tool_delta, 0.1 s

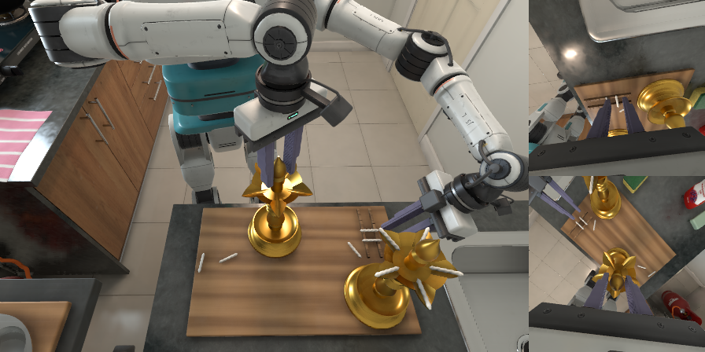R 22 414 312, 0 100 0, -81 0 -59, 38. L 286 613 286, -44 90 0, 1 0 -100, 27. Base. Camera 675, -1 81 59, 100 1 0

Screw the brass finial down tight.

R500500500500500445500 L500500500 B500500500
